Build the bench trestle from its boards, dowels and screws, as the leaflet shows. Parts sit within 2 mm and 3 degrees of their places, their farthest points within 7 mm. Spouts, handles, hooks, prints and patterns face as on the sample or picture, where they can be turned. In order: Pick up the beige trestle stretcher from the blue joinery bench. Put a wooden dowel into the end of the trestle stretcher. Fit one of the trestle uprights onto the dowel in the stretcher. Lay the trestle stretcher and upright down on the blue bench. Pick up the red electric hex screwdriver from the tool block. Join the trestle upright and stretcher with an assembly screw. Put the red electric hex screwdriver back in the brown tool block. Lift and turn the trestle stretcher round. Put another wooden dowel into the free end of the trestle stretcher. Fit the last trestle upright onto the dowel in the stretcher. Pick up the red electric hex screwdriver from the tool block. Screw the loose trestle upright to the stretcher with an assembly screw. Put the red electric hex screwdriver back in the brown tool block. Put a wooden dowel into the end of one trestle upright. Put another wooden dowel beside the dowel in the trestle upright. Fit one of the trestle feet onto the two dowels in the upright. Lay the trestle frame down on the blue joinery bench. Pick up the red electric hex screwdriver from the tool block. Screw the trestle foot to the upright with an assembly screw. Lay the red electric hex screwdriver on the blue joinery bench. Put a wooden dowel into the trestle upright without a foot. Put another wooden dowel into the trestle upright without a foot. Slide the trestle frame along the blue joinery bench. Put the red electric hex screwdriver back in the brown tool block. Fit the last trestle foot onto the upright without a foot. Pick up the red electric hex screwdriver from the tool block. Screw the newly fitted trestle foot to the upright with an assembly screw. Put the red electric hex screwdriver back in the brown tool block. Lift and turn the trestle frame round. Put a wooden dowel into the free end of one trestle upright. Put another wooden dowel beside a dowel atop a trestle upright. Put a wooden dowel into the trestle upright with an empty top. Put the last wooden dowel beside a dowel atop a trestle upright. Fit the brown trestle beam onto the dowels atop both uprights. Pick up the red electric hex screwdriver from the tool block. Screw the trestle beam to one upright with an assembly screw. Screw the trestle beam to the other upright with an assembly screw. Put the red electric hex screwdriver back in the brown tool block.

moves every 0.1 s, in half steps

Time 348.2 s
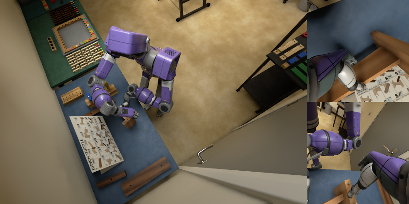C568 R446771334500600500600500501087t515493625i519601625m503589625r487579623e385748388 L415804352430501428499400501063t515491624i521413625m504412625r487412622e509785356

Rm501518500r501526499
Rr501511498
hold
R497498501t500507501i500497501m500497500r500498499
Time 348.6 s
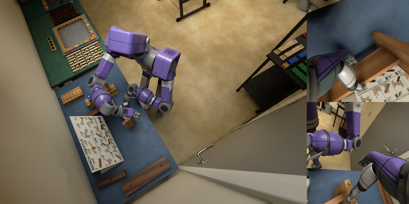C568 R446771334500600500600500501096t515488623i521606624m504607625r487606622e385748388 L415804352430501428499400501063t515491624i521413625m504412625r487412622e509785356

R477496501500502500500t500513501i500492501m500491500r500490500
R452494504500506500500t500515501i500489501m500488500r500489500
R427492509501510498500t500513500i500487500m500488500r500488500e455494533
R408492512502514496500t500506500i500489500m500488500r500489500e444494545
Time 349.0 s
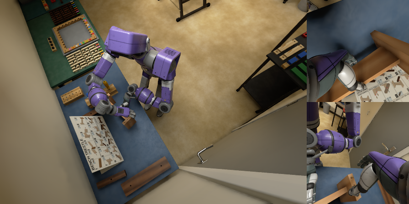C568 R437770335501600500600499497076t515504624i521594625m504595625r488594622e379748392 L415804352430500428499400501063t515491624i521413625m504412625r487412622e509785356

R396494517501518494500t500507500i500489500m500489500r500490500
R394502525501522494500t500507500i500498500m500499500r500495500
R391510530503528495500t500503500i500499500m500499500r500499500
R395522535504530493500t500501500i500499500m500499500r500498500
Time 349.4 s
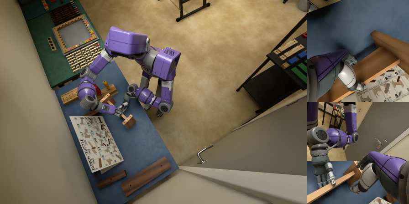C568 R414770340505600500598495480061t515511624i521586625m504588625r488585622e367749406 L415804352430501428499400501063t515491624i521413625m504413625r487412622e509785356

R398532534504532493500t500504500i500495500m500496500
R398538534504534493500t500499500i500497500
R403542534502532492500t500504500i500498500m500499500
R402544536502532492500t500498500i500501500m500499500
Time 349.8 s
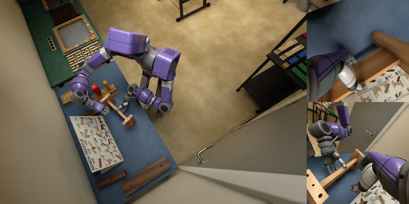C568 R393777347512599500590490457056t515512624i521583625m504584625r488584622e360753424 L415804352430501428499400501063t515491624i521413625m504412625r487412622e509785356

R400546535504532493500e480500576
R403544534503530495500
R403546533501530494500
R404550531502532492500
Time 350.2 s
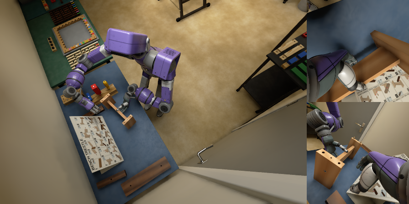C568 R371787355517599498577486437058t515511624i521583625m504583625r488584622e356753439 L415804352430501428499400501063t515491624i521413625m504413625r487412622e509785356

R408556524504532493500
R415562511504532493500
R433572489501532494500
R455574474501528494500
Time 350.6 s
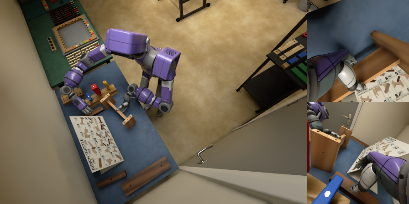C568 R354800357523597495558483421058t515511624i521583625m504583625r488584622e358756442 L415804352430501428499400501063t515491624i521413625m504413625r487412622e509785356

R477566474502518496500
R493550483502508501500
R501526494
hold
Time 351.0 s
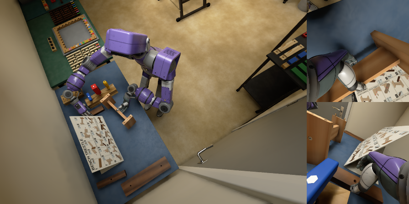C568 R351811353524597495551483416058t515511624i521583625m504583625r488584622e360760437 L415804352430501428499400501063t515491624i521413625m504413625r487412622e509785356

hold
hold
R496514498498502499500
R492530498 Lt502452485
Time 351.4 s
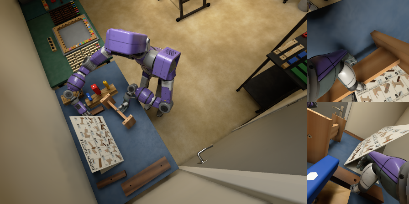C568 R350813353524597494550482416058t515511624i521583625m504583625r488584622e361760437 L415804352430501428499400501063t515491624i521413625m504413625r487412622e509785356

R494536499
R498530499500502500500
R500528500
R500526500500500500500
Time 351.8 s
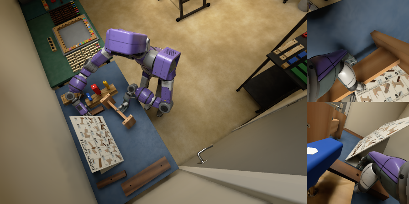C568 R350820353524597494550482415058t515511624i521583625m504583625r488584622e362763434 L415804352430501428499400500063t515491624i521413625m504413625r487412622e509785356

R500516500
hold
hold
Rt500505500i500495500m500495500r500495500
hold
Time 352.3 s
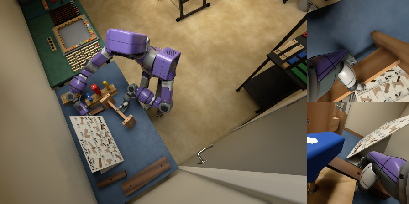C568 R350821353524597494550482415053t515513624i521581625m504581625r488581622e363763433 L415804352430501428499400500063t515491624i521413625m504413625r487412622e509785356

Rt500505500i500495500m500495500r500495500
Rt500504500i500495500m500495500r500495500
Rt500504500i500495500m500495500r500495500
Rt500504500i500495500m500495500r500495500
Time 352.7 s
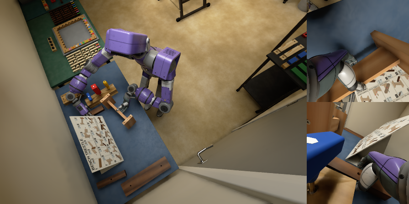C568 R350821353524597494550482415043t515517624i521575626m504575626r488575622e363763433 L415804352430501428499400500063t515491624i521413625m504413625r487412622e509785356

Rt500499500i500501500m500495500r500495500
Rt500505499i500497499m500498499r500495500
Rt501519496i500490498m500496498r500498499
Rt502533491i500483496m500493497r500496499
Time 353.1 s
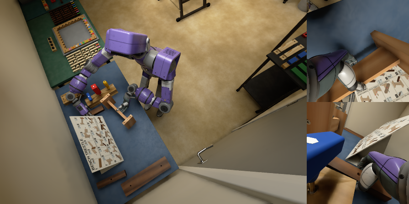C568 R350821353524597494550482415041t516518624i521574625m504573625r488572622e363763433 L415804352430501428499400500063t515491624i521413625m504413625r487412622e509785356

Rt502535490i499482496m500491498r500495499
Rt502534489i499480495m500490497r500495499
hold
Rr501495499
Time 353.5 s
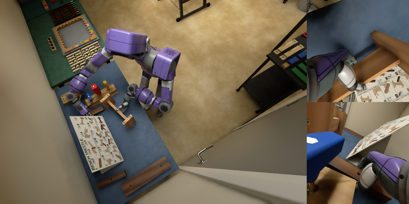C568 R350821353524597494550482415038t516520624i520574625m504573625r487572622e363763433 L415804352430501428499400500063t515491624i521413625m504413625r487412622e509785356

hold
hold
R500478500e491488509
R497454501e483478516
R488430501
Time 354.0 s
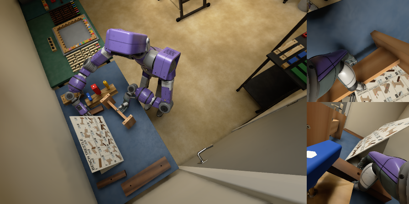C568 R349816353524597494550482415038t516520624i520574625m504573625r488572622e361761435 L415804352430501428499400500063t515491624i521413625m504413625r487412622e509785356

R484418505
R483400507
R488390510
R506388510t500533489
